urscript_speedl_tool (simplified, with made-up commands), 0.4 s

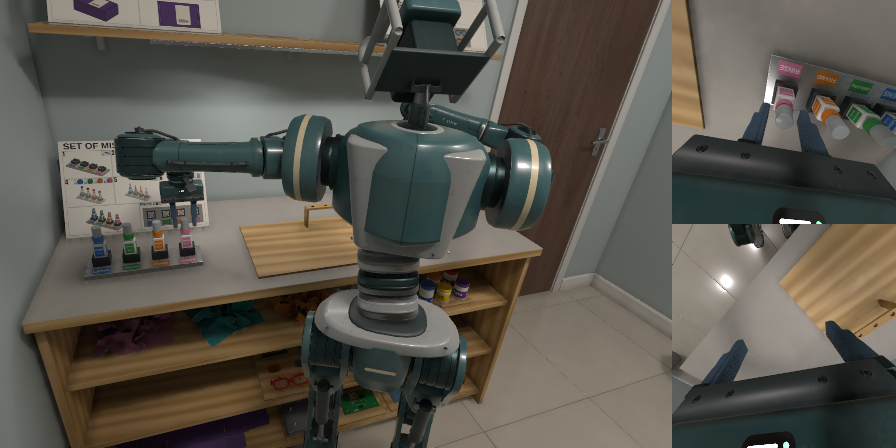R 229 407 1161, 0 100 0, -99 0 17, 110. L -392 548 1048, -1 100 1, -93 0 -37, 40. Base. Camera 663, 3 44 90, 100 -8 0

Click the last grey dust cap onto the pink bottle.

right: speedl(in_tool([0.000, 0.000, 0.000, 0.00, 0.00, 0.00]), a=5)
right: rq_move(0)
left: speedl(in_tool([0.011, -0.007, -0.136, 0.00, 0.00, 0.00]), a=5)
left: rq_move(114)
set_base([0.000, 0.000, 0.000])
